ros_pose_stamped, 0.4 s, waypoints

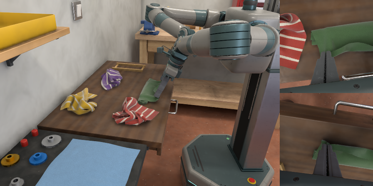R 458 25 850, 40 -9 -91, 21 98 0, 2. L 503 222 850, 39 -9 -92, -21 -98 0, 2. Base. Camera 594 1177 1333, -1 -89 -45, -100 1 1
right_pose: {position: {x: 0.4585, y: 0.0251, z: 0.8501}, orientation: {x: 0.104, y: 0.973, z: -0.022, w: 0.205}}
right_gripper: {position: 0.0017}
left_pose: {position: {x: 0.5033, y: 0.2217, z: 0.8497}, orientation: {x: 0.974, y: -0.103, z: 0.203, w: 0.024}}
left_gripper: {position: 0.0017}
base: {forward: 0.0000, left: 0.0000, turn_left: 0.000}

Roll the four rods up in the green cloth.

right_pose: {position: {x: 0.4586, y: 0.0250, z: 0.8348}, orientation: {x: 0.103, y: 0.972, z: -0.025, w: 0.212}}
right_gripper: {position: 0.0000}
left_pose: {position: {x: 0.5024, y: 0.2224, z: 0.8348}, orientation: {x: 0.971, y: -0.103, z: 0.213, w: 0.024}}
left_gripper: {position: 0.0000}
